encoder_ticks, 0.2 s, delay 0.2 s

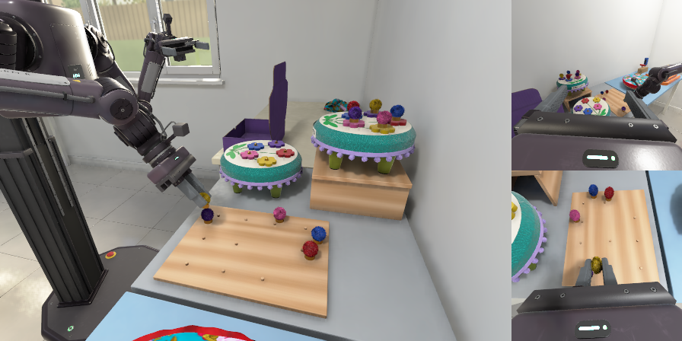R joints 66 81 -86 124 -46 -44 -48, 488 -343 96, 60 -18 -78, -28 -96 0, 18. L joints 15 25 18 139 -74 -4 -114, 447 92 401, 56 -83 -7, -83 -55 -12, 110. Torso joints 705. Base. Camera 564 -860 414, 8 89 -44, 99 -10 -2
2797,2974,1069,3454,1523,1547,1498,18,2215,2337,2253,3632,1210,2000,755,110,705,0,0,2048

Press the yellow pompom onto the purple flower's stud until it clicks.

2826,2976,1037,3455,1527,1549,1500,11,2215,2337,2253,3632,1210,2001,756,110,705,0,0,2048
